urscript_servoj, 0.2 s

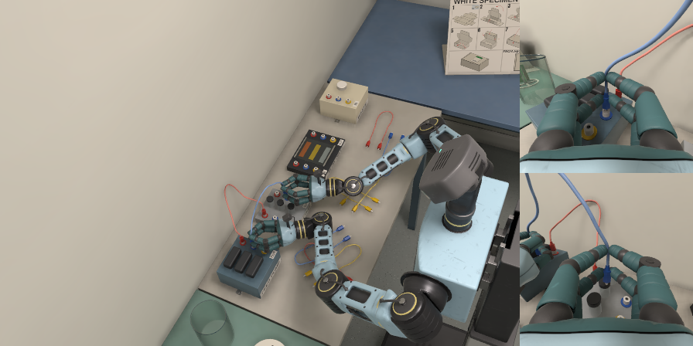R joints 45 52 -78 101 -62 -32 -145, 607 -138 129, 91 41 -2, 42 -91 0, 0, tips 19 -5 132, 19 11 131, -19 12 131, -19 -10 130. L joints 55 -6 -90 52 -31 -99 -163, 623 65 123, 81 59 5, 59 -81 0, 0, tips 18 7 132, 19 -9 132, -19 -11 130, -19 11 130. Torso joints 685. Base. Camera -11 815 1615, 38 -51 -77, -88 -45 -13
servoj([0.7861, 0.9111, -1.3692, 1.7662, -1.0881, -0.5519, -2.5335]) # right
rq_move(255) # right
set_thumb([0.019, -0.005, 0.132]) # right
set_index([0.019, 0.011, 0.131]) # right
set_middle([-0.019, 0.012, 0.131]) # right
set_ring([-0.019, -0.010, 0.130]) # right
servoj([0.9587, -0.1061, -1.5640, 0.9032, -0.5419, -1.7268, -2.8370]) # left
rq_move(255) # left
set_thumb([0.018, 0.007, 0.132]) # left
set_index([0.019, -0.009, 0.132]) # left
set_middle([-0.019, -0.011, 0.130]) # left
set_ring([-0.019, 0.011, 0.130]) # left
set_torso([0.685])
set_base([0.000, 0.000, 0.0000])

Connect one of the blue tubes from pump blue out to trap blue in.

servoj([0.7868, 0.9107, -1.3687, 1.7647, -1.0878, -0.5504, -2.5324]) # right
set_thumb([0.019, 0.028, 0.106]) # right
set_index([0.019, -0.034, 0.093]) # right
set_middle([-0.019, -0.031, 0.095]) # right
set_ring([-0.019, 0.033, 0.094]) # right
servoj([0.9582, -0.0877, -1.5344, 0.9564, -0.5027, -1.7247, -2.8699]) # left
set_thumb([0.018, -0.026, 0.108]) # left
set_index([0.019, 0.037, 0.091]) # left
set_middle([-0.019, 0.032, 0.096]) # left
set_ring([-0.019, -0.031, 0.095]) # left
set_base([0.000, 0.000, -0.0001])
